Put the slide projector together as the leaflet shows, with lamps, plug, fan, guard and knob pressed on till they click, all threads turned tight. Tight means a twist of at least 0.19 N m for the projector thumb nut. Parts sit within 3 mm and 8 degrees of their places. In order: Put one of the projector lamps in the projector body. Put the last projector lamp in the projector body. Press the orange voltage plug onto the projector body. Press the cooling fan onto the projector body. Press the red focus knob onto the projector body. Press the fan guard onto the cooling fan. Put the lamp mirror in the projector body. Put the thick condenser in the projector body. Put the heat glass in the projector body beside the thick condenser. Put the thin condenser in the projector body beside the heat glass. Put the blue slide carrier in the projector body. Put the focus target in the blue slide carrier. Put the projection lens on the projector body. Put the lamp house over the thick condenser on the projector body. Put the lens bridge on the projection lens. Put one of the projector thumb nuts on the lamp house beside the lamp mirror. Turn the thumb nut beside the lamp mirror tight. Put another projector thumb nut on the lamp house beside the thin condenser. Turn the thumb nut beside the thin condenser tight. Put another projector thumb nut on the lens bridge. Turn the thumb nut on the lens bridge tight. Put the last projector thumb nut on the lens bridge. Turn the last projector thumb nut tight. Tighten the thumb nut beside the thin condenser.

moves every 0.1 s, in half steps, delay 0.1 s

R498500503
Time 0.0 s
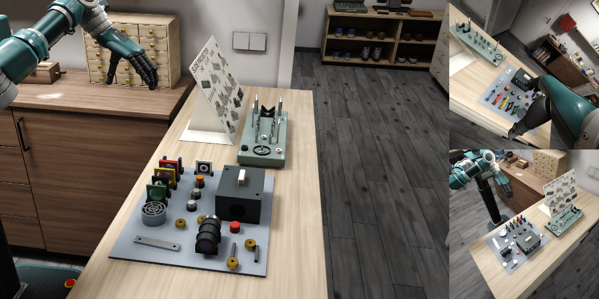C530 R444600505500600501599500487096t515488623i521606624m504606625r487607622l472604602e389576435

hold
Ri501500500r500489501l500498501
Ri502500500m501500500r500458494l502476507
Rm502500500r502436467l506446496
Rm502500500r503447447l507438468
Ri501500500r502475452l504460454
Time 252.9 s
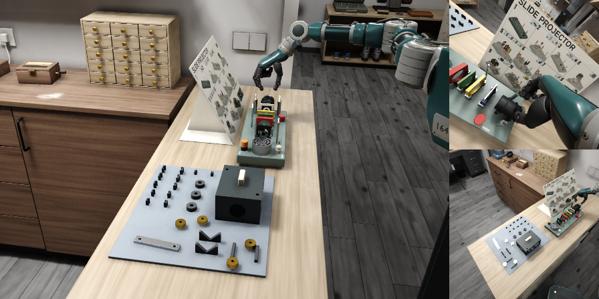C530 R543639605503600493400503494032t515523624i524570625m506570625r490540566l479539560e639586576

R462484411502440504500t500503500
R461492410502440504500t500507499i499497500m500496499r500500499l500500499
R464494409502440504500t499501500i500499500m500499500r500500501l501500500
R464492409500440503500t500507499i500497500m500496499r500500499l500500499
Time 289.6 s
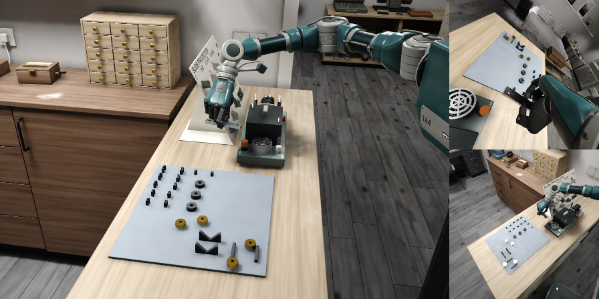C530 R508645541499600500470500405008t518531606i518562608m506545562r490542556l478542551e594583578

R570478576498494499500
R568480579500494500500
R564482581501492498500
R560486586501492498500
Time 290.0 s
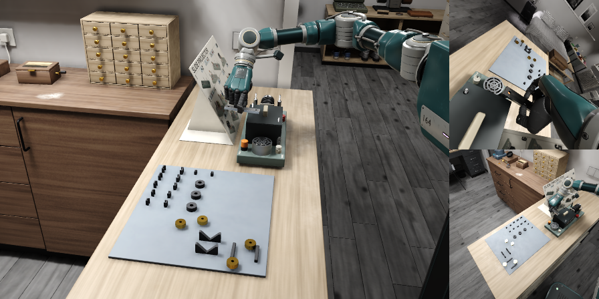C530 R525640560499600500475499403008t518531606i518562608m506545562r490542556l478542551e608581582

R556490588501494498500
R554492591500494500500
R550496593500494500500
R545498595501494498500
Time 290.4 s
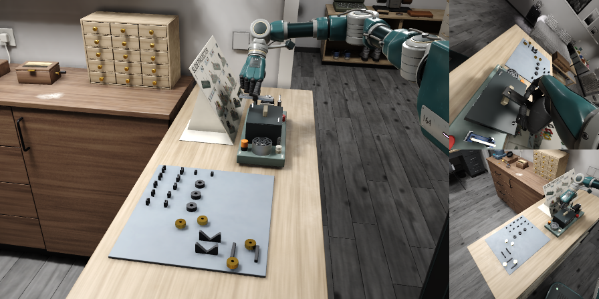C530 R536639580499600499479499402008t518531606i518562608m506545562r490542556l478542551e615580584

R543500596501494498500
R541502594501494498500
R539508588501494498500
R534514574503494500500
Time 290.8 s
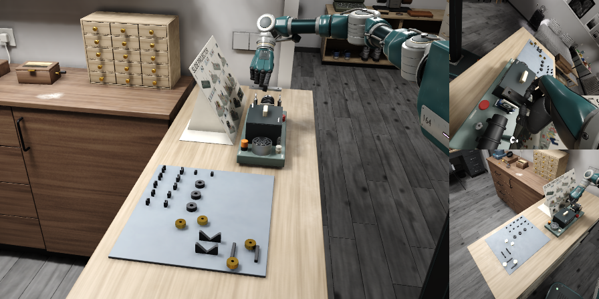C530 R544639600499600499484499401008t518531606i518562608m506545562r490542556l478542551e613581583

R525526549t501503499i501494497r499501500
R513536525
R507534508
R503522500
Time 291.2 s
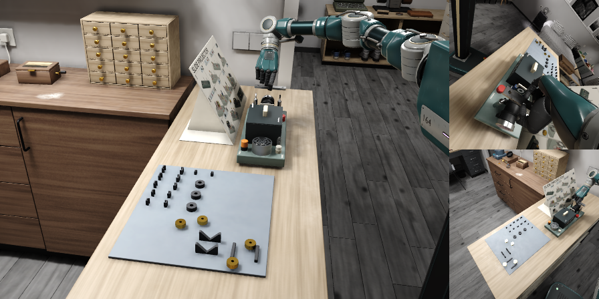C530 R547645608499600499485499401008t518531607i518562608m506545562r490543556l478542551e609582583

R502510497
hold
hold
hold
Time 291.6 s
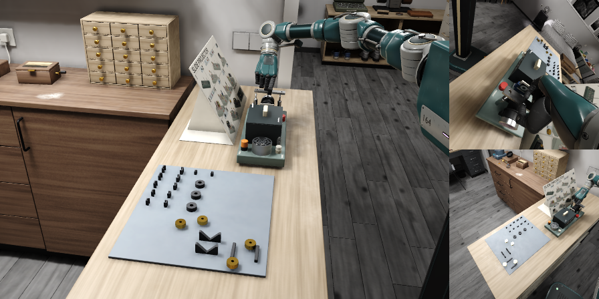C530 R547648608500600500485500401008t518531607i518562608m506545562r489543556l478542551e608583583

hold
hold
R502498494
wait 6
R501498498503498502500
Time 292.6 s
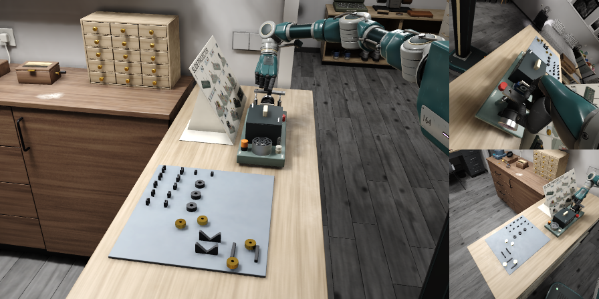C530 R547648608499600500485500401008t518531607i518562608m506545562r489543556l478542551e608583583

R500498497504496505500
R500498497505496506500
R500498497505496506500
R498498499504496505500
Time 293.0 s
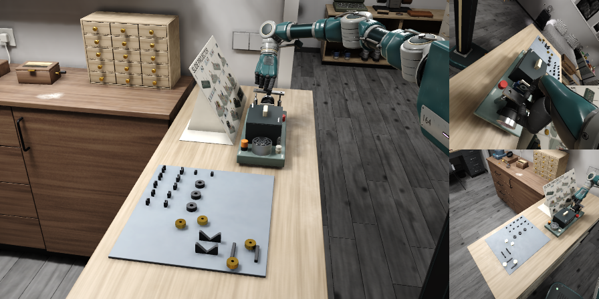C530 R546648608495600503488503401008t518531607i518562608m506545562r489543556l478542551e610582583

R500498497502498504500
hold
R504498498502500501500
hold
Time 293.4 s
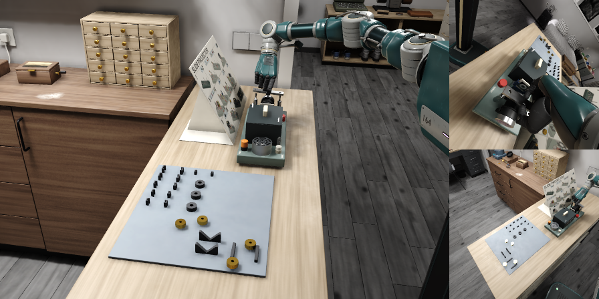C530 R546648608494600504489504401008t518531607i518562608m506545562r489543556l478542551e610582583

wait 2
R502500497502500501500
R502502497504500501500
R504502498
R504502495
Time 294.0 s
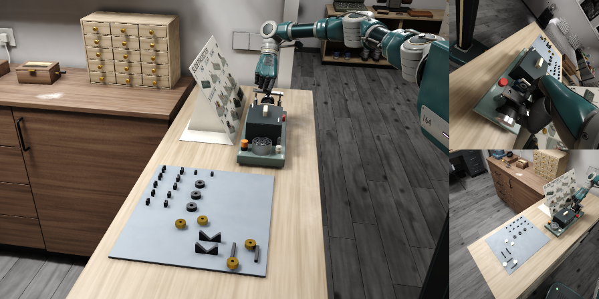C530 R546649609493600506489506401008t518531607i518562608m506545562r489543556l478542551e611582583

R502502497
R502502497
R502502497t499503498
hold
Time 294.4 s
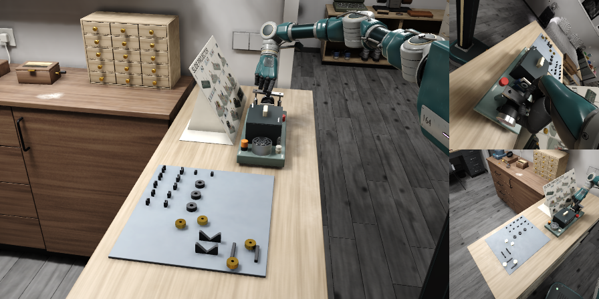C530 R546649609493600506489505401008t518531607i518562608m506545562r489543556l478542551e611582583

hold
R502498497
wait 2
R504498498497502500500
R504498498496504499500
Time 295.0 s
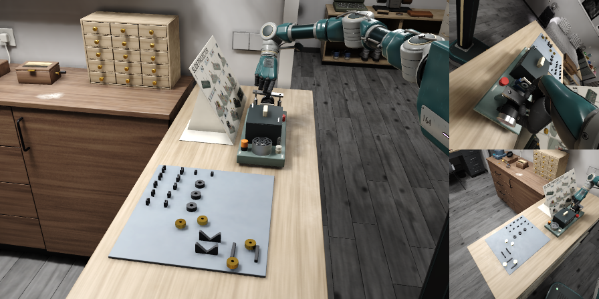C530 R546650609493600505488505401008t518531606i518562608m506545562r489543556l478542551e611582583

R502500497
R502500497500500497500
R504500495
R504500495500500497500
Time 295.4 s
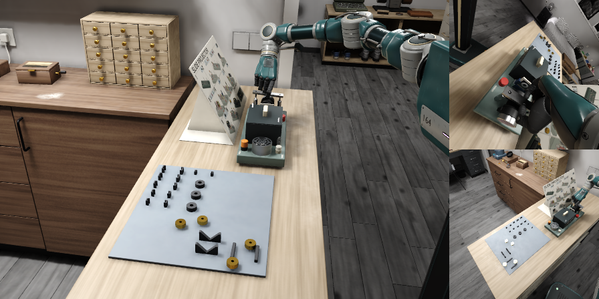C530 R546650609495600504487504401008t518531606i518562608m506545562r489543556l478542551e610583583

R502502497
R502502497500500497500
R502502497500500497500
R502502497500500497500
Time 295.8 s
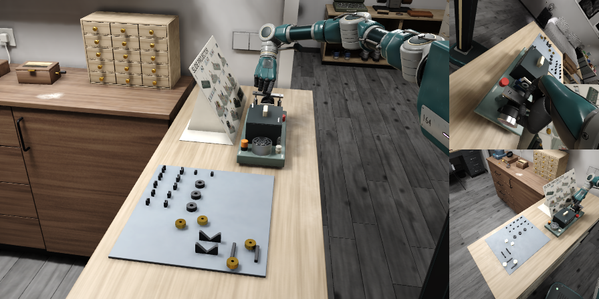C530 R546651609497600504487503401008t518531606i518562608m506545562r489543556l478542551e608583583

hold
hold
hold
R504500498
R504504498
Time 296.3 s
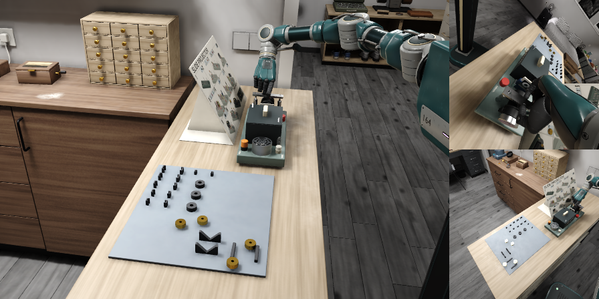C530 R546651609498600504487503401008t518531606i518562608m506545562r489543556l478542551e607583582

R502506497
R504506495
R504506495
R502506497t499502499i501496498
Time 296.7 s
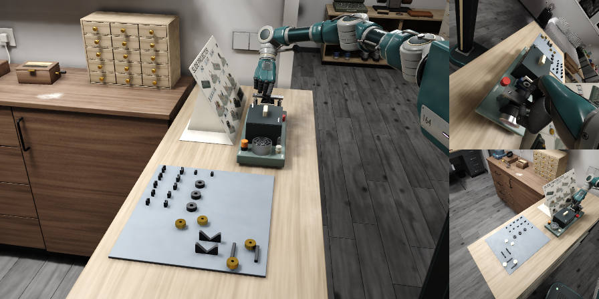C530 R546653609498600504487503401008t518531606i518562608m506545562r489543556l478542551e607584582

R502504497t500501500i500498500
R502502497t500499500i500501500
Rt500498500
R502496497t500498500i500502500
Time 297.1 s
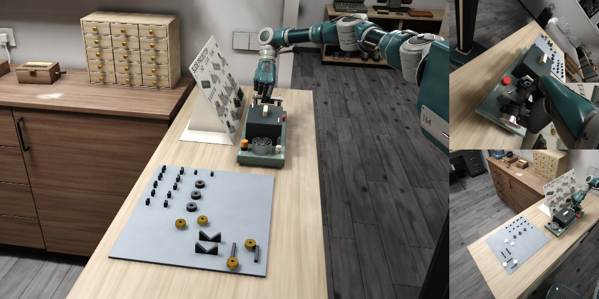C530 R546654609498600504487503401009t518530607i518562608m506545562r489543556l478542551e607584582

Rt500497500i500503500
Rt499494500i499507500m500499502r500499501l500499501
Rt499495500m500499506r500499504
Rl501498505
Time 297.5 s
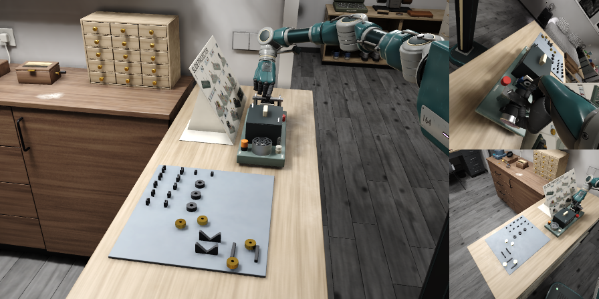C530 R546654609498600504487503401016t517525607i517567608m506545563r490542557l478541551e607584582

R504496495m500500506r500499507l501499504
R504484495m500500506l501498504
R504470498r500499505l501498503
R504464498m500500504r500500502l501499503
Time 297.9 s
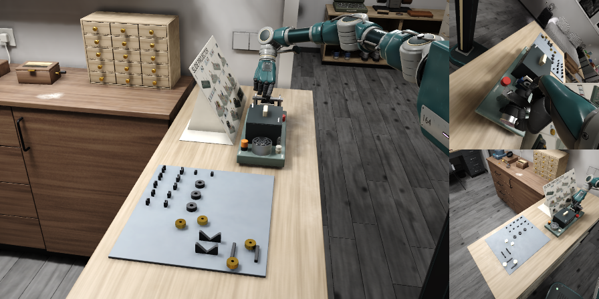C530 R546652609498600504487503401019t517523607i517570608m506544572r490541564l479539556e608583582

R504466495r500500502
R504474495
R502482497l500501501
R502490497
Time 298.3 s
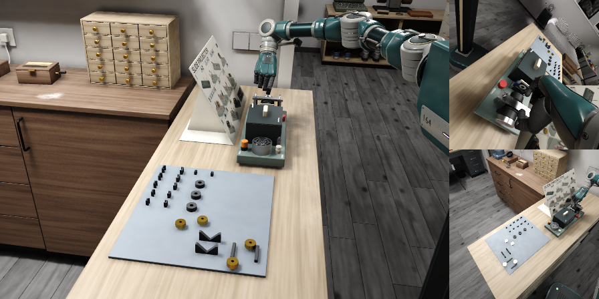C530 R546646608498600504487503401019t517523607i517570608m506544574r490541566l479539559e609582583

hold
hold
hold
Rt500498504i500504506m500499504
Rt501489513i501515515m499504522
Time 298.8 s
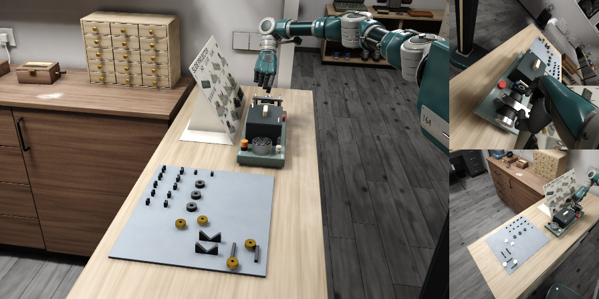C530 R546645608498600504487503401021t517522609i517572611m506543577r490541566l479539559e609582583

Rt500476517i503527517m499527543
Rt499469512i503527510m500552545
Rt500476504i506520502m501556529
Rt498488499i505510499m501537508
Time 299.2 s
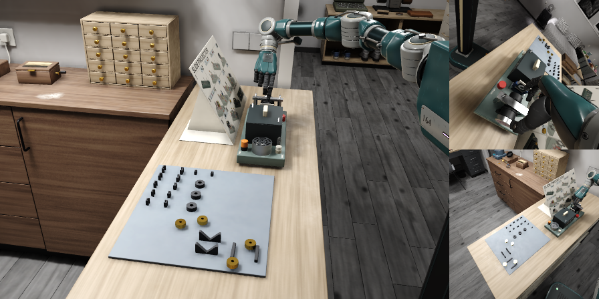C530 R546645608498600504487503401087t517493624i520602625m505588625r490541566l479539559e609582583

Rt498495499m501519500
hold
hold
Rm500501500
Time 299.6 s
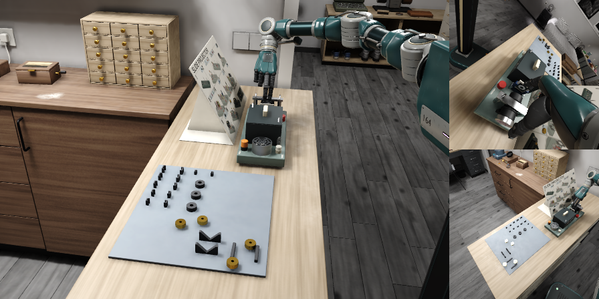C530 R546645608498600504487503401096t515488623i524605625m506607625r490541566l479539559e609582583

R502494497t500502501i500497501m500497500
R504476495t500508501i500491501m500491500
R503456490t500511501i500488500m500488500
R500444464500504500500t500514501i500490500m500488500
R493444437500508500500i500491499m500488500
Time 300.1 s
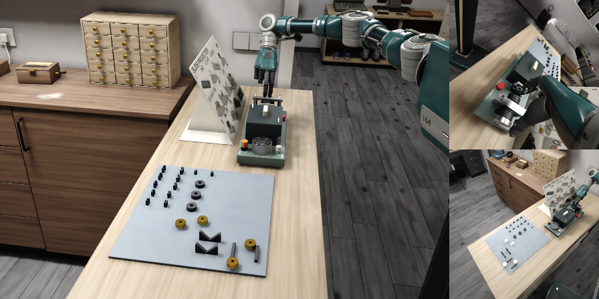C530 R546638606498600504486503401081t515498625i524593625m506595625r490541566l479539559e613581583

R487462412498510499500i500489500m500488500
R483486394497512500500t500502498i500489500m500488500
R483500387497514500500t500507499i500488500m500488500
R483502387497514500500t500510500i500489500m500488500
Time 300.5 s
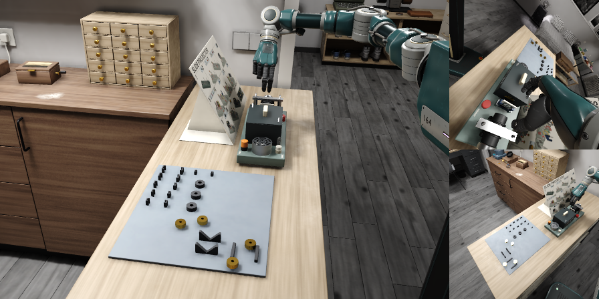C530 R542633585499600504478503403059t515506624i524580625m506580625r490541566l479539559e621578584

R483502387496514499500t500511500i500495500m500495500
R482502385496514499500t500511500i500496500m500496500
R482504385497514500500t500502500i500498500
R481504387497514500500t501505499i500495499m500495499r500500497l500500498
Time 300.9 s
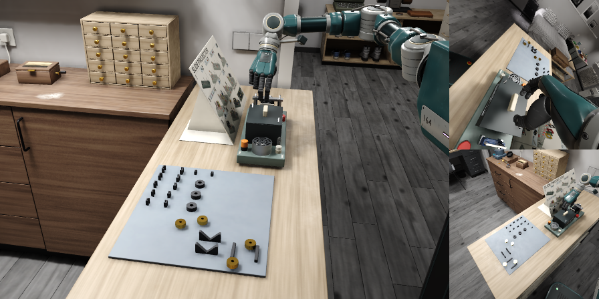C530 R538634564500600503469502405041t515518624i524573625m506574625r490541566l479539559e623577584

R481504387496514502500t500502500i500499500m500499500r500499500l500500501
R483506387497514500500i500499500m500499500l500500501
R483508387497514500500t500506500i500498500m500498500r500500499l500500499
R483508387497514500500t500501500i500501500m500501500r500500501l501500500
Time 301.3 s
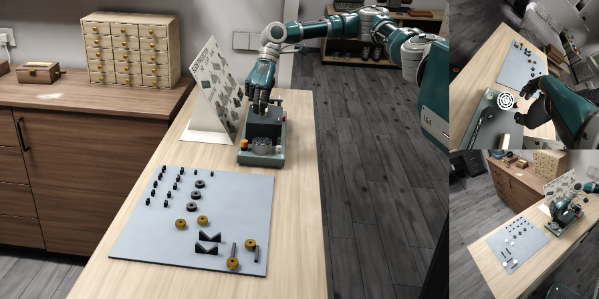C530 R533636537500600501458501409035t515521624i524571625m506571625r490540566l478539559e617579584

R482510388499514502500
R483510387499514502500l500500501
R483512387497514500500e437516487
R483514387497512500500e428512483
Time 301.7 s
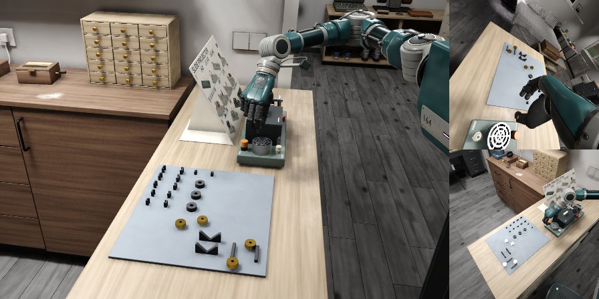C530 R530638516500600501450501413036t515521624i524572625m506572625r490540566l479539559e605583582

R484514389500512500500e424516474
R484514389500514500500e422520470
R485518388497514500500
R484520389499514502500
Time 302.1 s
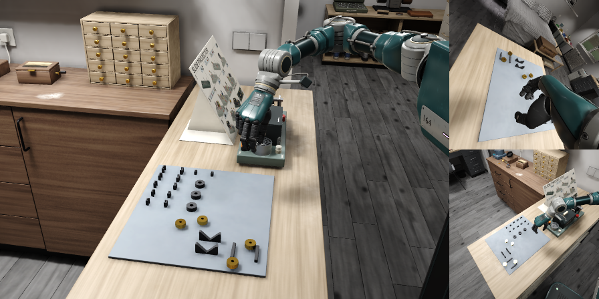C530 R525642490500600500441500419036t515521624i524572625m506572625r490540566l478539559e587587575

R485522391500514500500
R484524389500514500500
R484524389500514500500
R484526389499514502500
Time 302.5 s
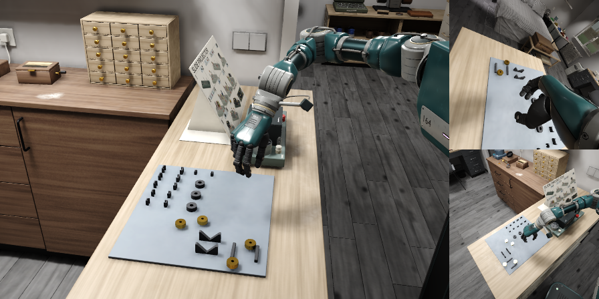C530 R520647467500600500433500426036t515521624i524572625m506572625r490540566l478539559e568593560

R485524391499514502500e432530415
R484524392499512502500e438526410
R483524391502512501500e443528401
R484526392500514500500e452532398
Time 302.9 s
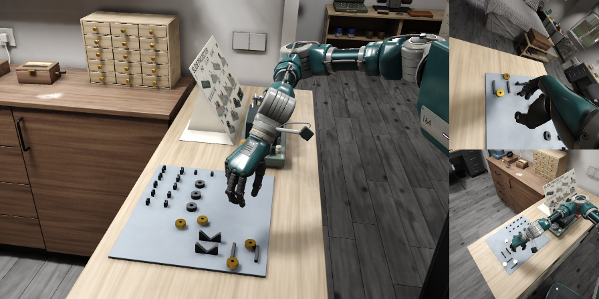C530 R516653443500600500426500432036t515521624i524572625m506572625r490540566l478539559e554600540

R485528398499514502500e463530401
R488530410500512503500e472524411
R491536436e485526433
R495540461500504500500e498526460
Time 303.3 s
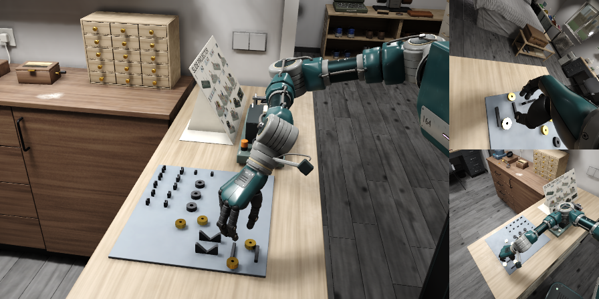C530 R513659426500600500421500438036t515521624i524572625m506572625r490540566l478539559e548605521

R498534483
R502522494
R503514500
hold
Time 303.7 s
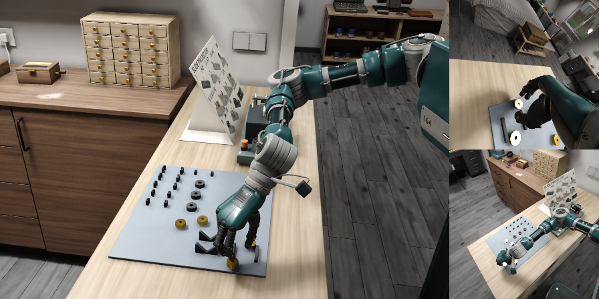C530 R513665422500600500420500440036t515521624i524572625m506572625r490540566l478539559e548609519

hold
hold
hold
hold
R503500500
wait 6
R492508497
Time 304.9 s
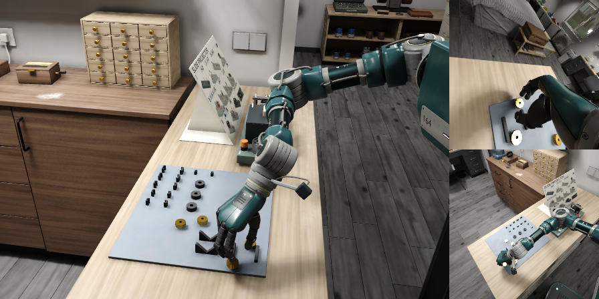C530 R513666423500600500420500440036t515521624i524572625m506572625r490540566l478539559e549609519

R485518493
R488526493
R495528494
R498522496
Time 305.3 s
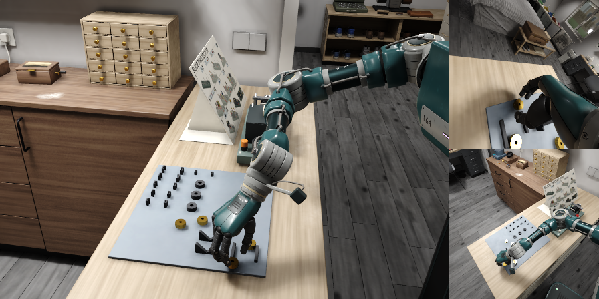C530 R510670422500600500420500440036t515521624i524572625m506572625r490540566l478539559e549611517

R501512498
R503506500
hold
hold
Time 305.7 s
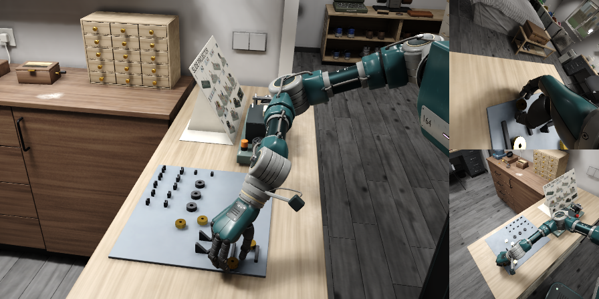C530 R510673422500600500420500439036t515521624i524572625m506572625r490540566l478539559e549612517

Rt500503500i500498500m500498500
Rt500505500i500495500m500496500
Rt500505500m500496500
Rt500505500i500495500m500496500
Rt500504500i500495500m500496500
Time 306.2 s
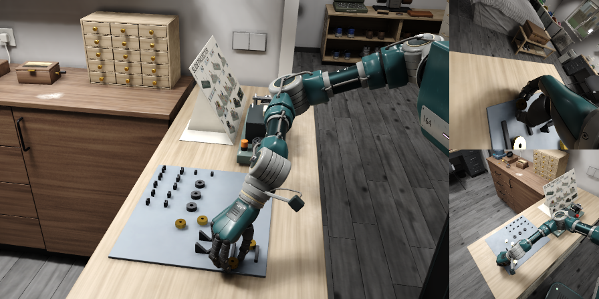C530 R510673422500600500420500440027t515526624i524567625m506568625r490540566l478539559e549612517

Rt500504500m500496500
Rt500504500i500495500m500496500
Rt500499500i500495500m500496500
Rt500502500i500499500m500499500
Rt501508498i499498499m500498499r500501498l501500499
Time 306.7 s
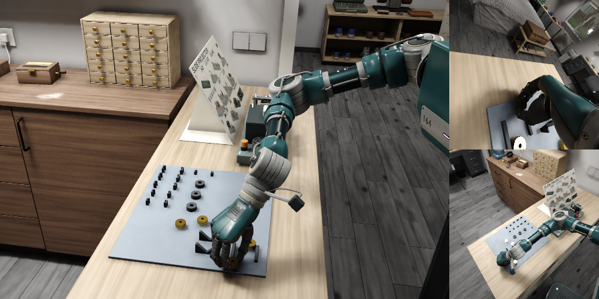C530 R510673422500600500420500440021t515527625i524562626m506564625r490540566l478539559e549612517

Rt501515496i499496498m500497498r500500497l501500497
Rt501515496i499494498m500495498
Rt501514496i499492498m500493498r500500497
Rr500500497l501500498
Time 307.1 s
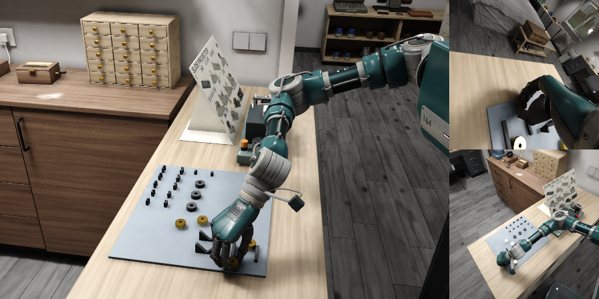C530 R510673422500600500420500440018t515530624i524563625m506564625r490540563l479539557e549612517

Rl501501498
Rm499493497r500500497l501501498
Rl500500498
R502500497r500501497l500500498e497494500
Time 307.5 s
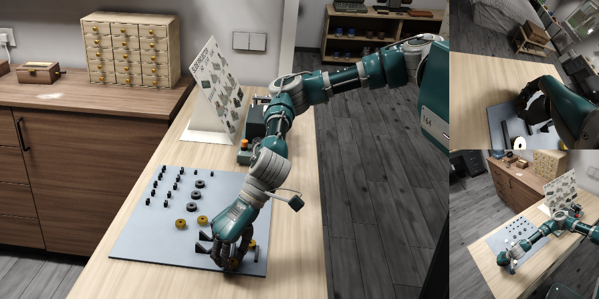C530 R510673422500600500420500440018t515530624i524563626m506564625r490540560l479540554e549612517

Re490476497
Rr500501498l500501498e481450495
Re479442491
Re481442488
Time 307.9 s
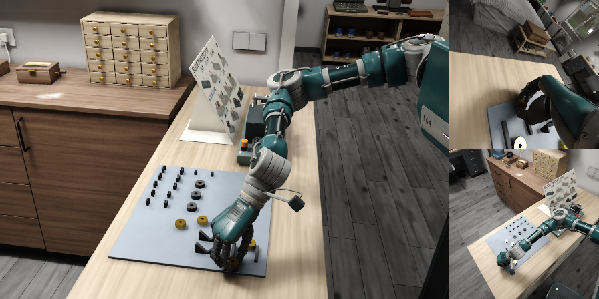C530 R510673422500600500420500439018t515530624i524562626m506564625r490541558l479541552e546604515

R503500500r500501499l500501499e484444485
Re487446485
hold
Rr499501499
